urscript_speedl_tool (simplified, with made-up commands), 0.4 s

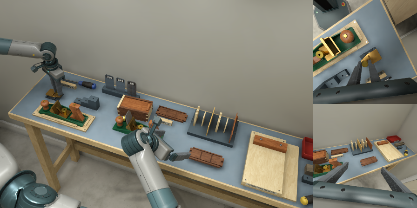R 108 963 717, 55 67 50, 67 0 -74, 128. L -470 1155 1186, 0 100 0, -73 0 68, 24. Base. Camera 1200, 3 72 69, 100 -4 0

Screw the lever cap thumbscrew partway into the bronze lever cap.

right: speedl(in_tool([0.000, 0.000, 0.000, 0.00, 0.00, 0.00]), a=5)
right: rq_move(0)
left: speedl(in_tool([-0.002, 0.000, 0.000, 0.02, 0.00, 0.01]), a=5)
left: rq_move(255)
set_base([0.000, 0.000, 0.000])
